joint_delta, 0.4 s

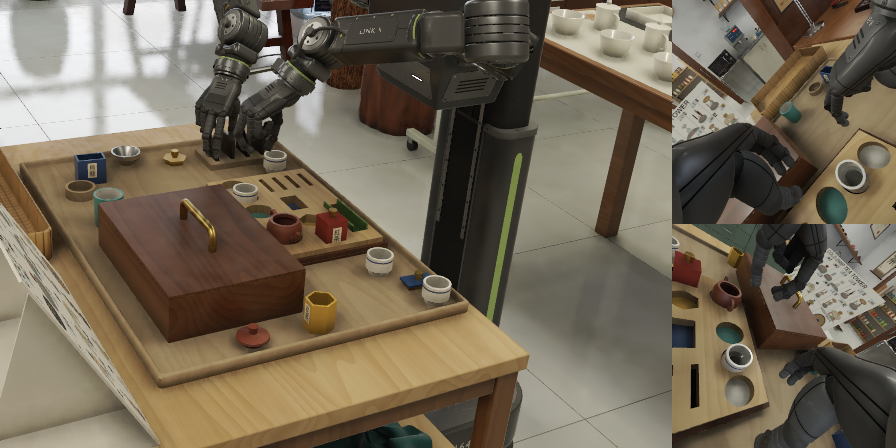R joints 110 24 -118 108 68 -40 58, 506 15 899, 0 0 -100, 77 64 0, 63, tips 12 1 104, 20 77 106, 6 77 106, -9 34 56, -18 33 50. L joints 123 48 -124 122 67 -55 73, 503 149 951, 0 0 -100, -98 18 0, 20, tips 12 -23 104, 20 -56 105, 5 -56 105, -8 -34 56, -17 -33 50. Torso joints 644. Base. Camera 1219 1521 1614, -48 -75 -46, -86 50 9

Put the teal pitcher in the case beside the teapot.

R500500500499501500499501t500500500i500500500m500500500r500500500l500500500 L458418523367540519470536t500519500i500481500m500481500r500500500l500500500 B500500500
